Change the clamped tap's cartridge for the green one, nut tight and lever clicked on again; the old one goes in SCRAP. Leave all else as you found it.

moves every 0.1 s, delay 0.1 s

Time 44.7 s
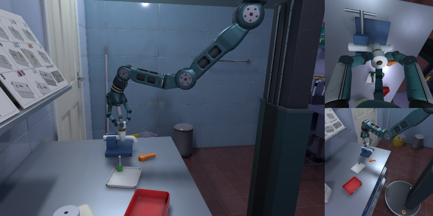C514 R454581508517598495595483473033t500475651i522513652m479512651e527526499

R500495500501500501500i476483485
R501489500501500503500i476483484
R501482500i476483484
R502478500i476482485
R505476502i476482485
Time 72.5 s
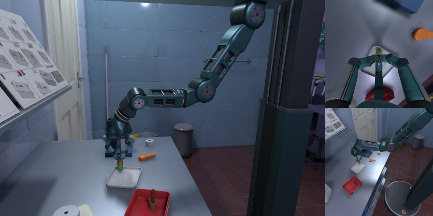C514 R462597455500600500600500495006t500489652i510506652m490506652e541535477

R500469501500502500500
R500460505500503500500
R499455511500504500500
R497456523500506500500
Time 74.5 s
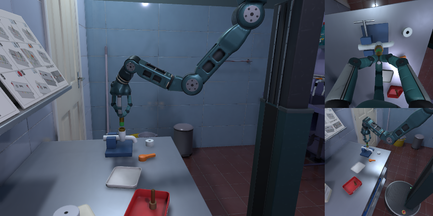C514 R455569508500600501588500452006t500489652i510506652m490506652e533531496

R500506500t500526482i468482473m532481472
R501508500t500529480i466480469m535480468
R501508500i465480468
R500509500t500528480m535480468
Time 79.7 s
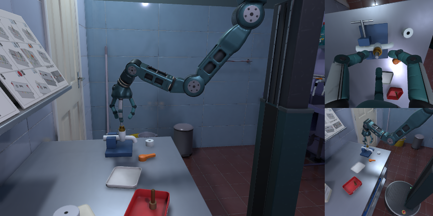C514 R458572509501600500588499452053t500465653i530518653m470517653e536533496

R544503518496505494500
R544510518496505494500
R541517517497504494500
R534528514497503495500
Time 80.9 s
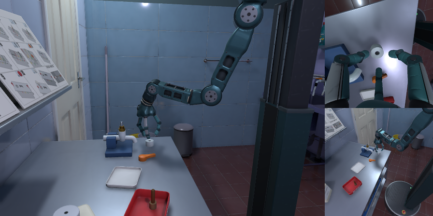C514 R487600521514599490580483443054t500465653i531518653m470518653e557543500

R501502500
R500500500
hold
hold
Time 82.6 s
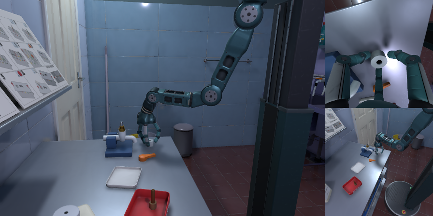C514 R487608521514599490580483443046t500469653i528516652m473516652e557543500

Rt500505500i496498500m504498500
Rt500505500i496498500m504498500
Rt500505500i496498500m504498500
Rt500504498i496498498m504497498
R500500500t500511495i486492493m514492493
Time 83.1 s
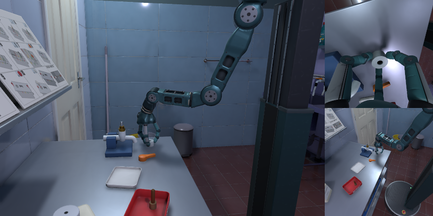C514 R487608521514598490580483443037t500475653i524514653m477514653e556543500

Rt500517492i478487488m522487488
Rt500520491i476486487m524486487
R500499500t500519491m523487488
R500494500
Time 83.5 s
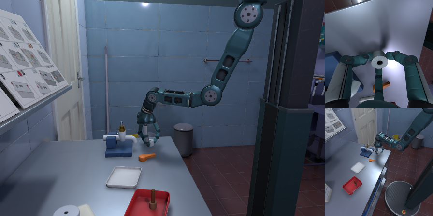C514 R487608521514598489580483443034t500476652i523513651m479512652e556543500

R500487500500499500500
R500478500
R500469500500499500500
R499459499500498500500
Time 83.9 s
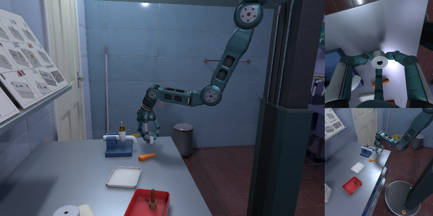C514 R487602521514599490581483443034t500476652i523513651m479512652e557543500

R497453498500497500500
R490450495500496499500
R481453492500495499500
R469461488500493499500
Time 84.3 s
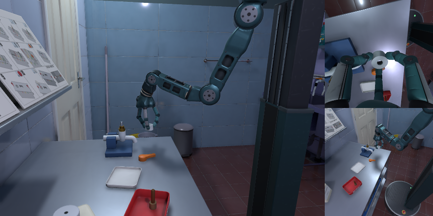C514 R484582520514599491583483447034t500476652i523513651m479512652e550541501

R460471484500490500500
R455482481500489500500
R456491481500490500500
R461497484500491500500
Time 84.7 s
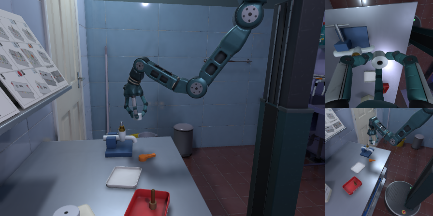C514 R470572514516599493589483457034t500476652i523513651m479512652e538534501

R469500487500492500500
R478500491500495501500
R486500494500497501500
R493500497
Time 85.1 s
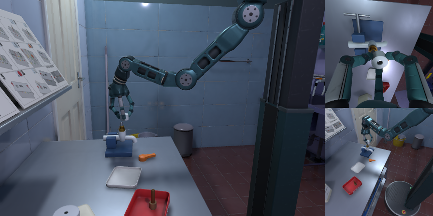C514 R456571508517598495593482468034t500476652i523513651m479512652e526525499

hold
hold
R500504500500500502500
R500509500
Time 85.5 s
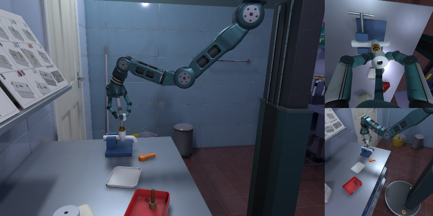C514 R455571508516599495593483469034t500476652i523513651m479512652e526525499

R500514500501500503500
R500515500501500503500
R500514500501500503500
R500511500
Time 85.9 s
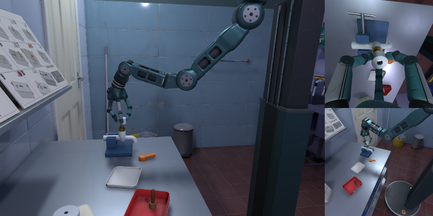C514 R454576508513599496594486469034t500476652i523513651m479512652e528527498

R500510500
R500509500
R500509500
R500507500
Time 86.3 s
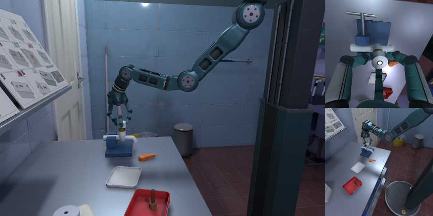C514 R454581508512599496594488469034t500476652i523513651m479512652e530528498

R500504500
hold
hold
R500501501500509500500t500526486i468480479m532482479
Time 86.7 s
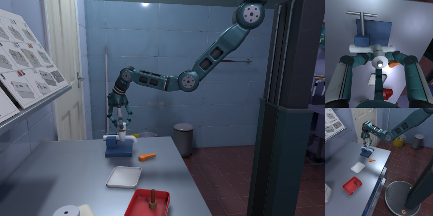C514 R454582508511599496594488468033t500476652i523513651m479512651e530528498

R500501501500521500500t500529484i465479476m535481476
R500502501500537499500t500530483i464478475m535480475
R501501502499550499500m535481475
R501501501499556499500m535481475
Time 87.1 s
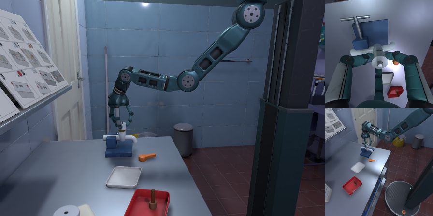C514 R454582508509599492576487436033t500477651i523513651m479512651e527526497

R501501501499557499500m535481475
R502501500499558499500
R502501500498558499500
R502501499498557500500
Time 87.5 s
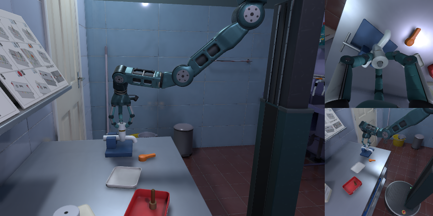C514 R455582508501599486515486402033t500477651i523513651m479512651e522521496

R501501499498557500500
R501501498497557501500
R501501498497557501500
R500501498498557501500
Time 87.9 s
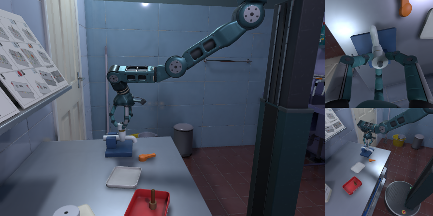C514 R455582508489599488438484423033t500477651i523513651m479512651e515512498

R499501497499556500500
R499501497499557501500t500529484i464478474m535481475
R498501498499557501500i464478474m535481475
R497501498499557501500i464478474m536481475
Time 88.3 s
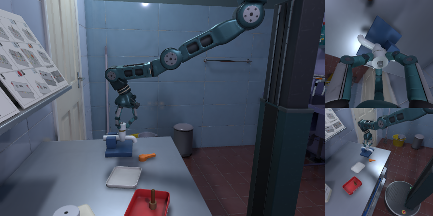C514 R455583508483599501402483503033t500477651i523513651m479512651e511505501

R497501498499557501500i464478474m535481475
R497501499500557502500i464478474m535481475
R496501499500557502500i464478474m536481475
R496501500500557502500i464478474m536481475
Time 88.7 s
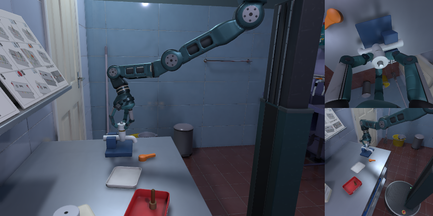C514 R455583508488599512427483567033t500477651i523513651m479512651e513508503

R496501500500558501500i464478474m536481475
R496500501500558501500i464478474m536481475
R496500501501558501500i464478474m536481475
R497500502501557501500i464478474m536481475
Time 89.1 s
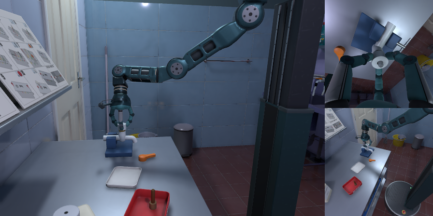C514 R455583507501599516500484599033t500477651i523513651m479512651e519516504

R497500502501557501500i464478474m536481475
R498500503501557500500i464478474m536482475
R498500503501555500500i464478474m536482475
R499500503501550500500i464478474m536482475
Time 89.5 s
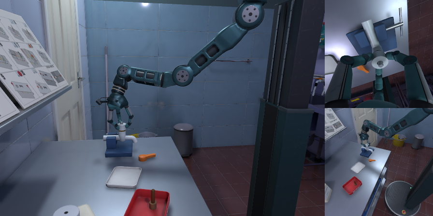C514 R455583507513599511572483567033t500477651i523513651m479512651e525523503

R499500502501541500500i464478474m536482475
R500500502501530500500i464478474m536482475
R500500502501519499500t500522489i471482482m529486483
R500501501501510499500t500508497i489493496m511495496
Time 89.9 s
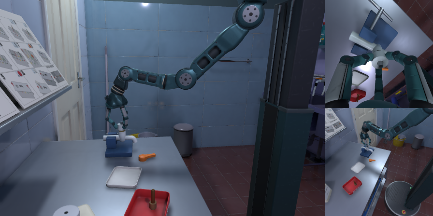C514 R454583507516599501598484511033t500477651i523513651m479512651e528526500

R500501501501504499500t500499500i500500501m500500501
R500501501501498499500t500499500i501500500m499500500
R500502501500491499500t500499499i501501499m499501499
R500502500500480499500t500498500i502501499m499501499
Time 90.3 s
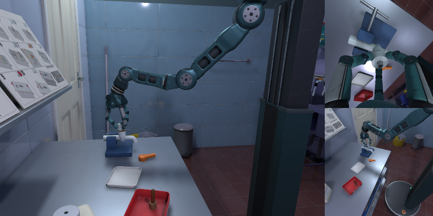C514 R454583508516599501599484506037t500475652i524514653m477513653e528526500

R501501500500469499500t500494500i505503499m495503499
R501500500500457499500t500492501i505503500m494503500
R502500499500449500500i503502501m494503500
R501500499500445500500m497502501
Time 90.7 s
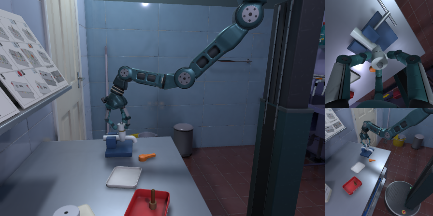C514 R454583508515598510583482553049t500468652i529517652m472516652e526524502

R501499499500444500500m499500501
R500499500500444500500
R500500500500443500500
R501500500499444500500
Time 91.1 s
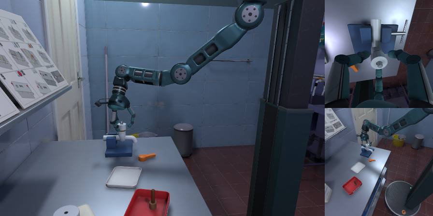C514 R455583508503598518519482597052t500466652i529517653m470517653e520518504

R501500500500444500500
R501500500500444500500
R501500500500444500500
R501499501500444500500
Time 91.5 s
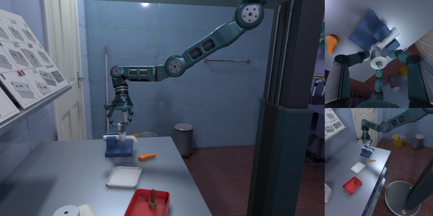C514 R455583508491598515451482585052t500466652i529517653m470517653e516512504

R501499501500444500500
R500499500500444500500
R500500500500444500500
R500500500501444500500
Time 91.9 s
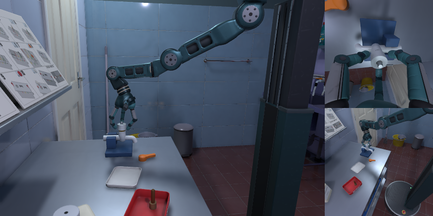C514 R455583508482598502403482514052t500466652i529517653m470517653e511505502

R500500500501444500500
R500500500501443500500
R500500501501443500500
R499500501501444500500
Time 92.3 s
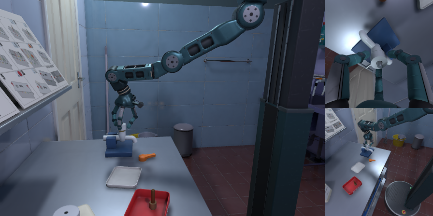C514 R455583508484598490417482447052t500466652i529517653m470517653e513509499

R499500500500444500500
R499500500500444500500
R500500500501444500500
R500500500501444500500
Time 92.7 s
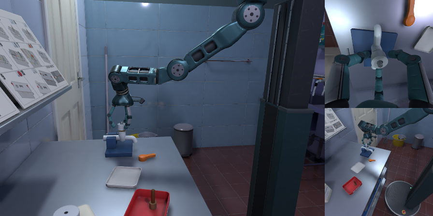C514 R454583508496598482481482404052t500466652i529517653m470517653e519517497

R499500499500445500500
R499500499500444500500
R500501500500445500500
R500501500500451501500
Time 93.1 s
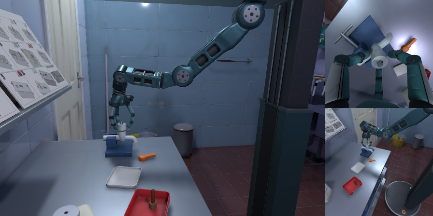C514 R454583508510598485556482419052t500466652i529517653m470517653e524523497

R499500500500460501500
R500500500500471501500
R500500500500481500500t500502501i497499500m503498500
R501500500500490500500t500507501i493496500m508496500
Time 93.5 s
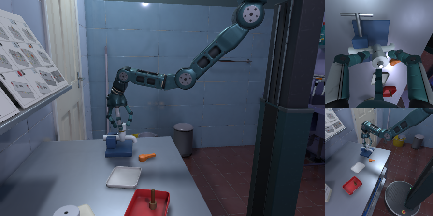C514 R454583508516599494593483468051t500466652i529517653m470517653e527526499

R500499500500496500500t500511500i490494500m511494500
Rt500505498i494497498m506496498
R500500500500500500500t500514494i482490491m518490491
Rt500523488i470482481m530483481
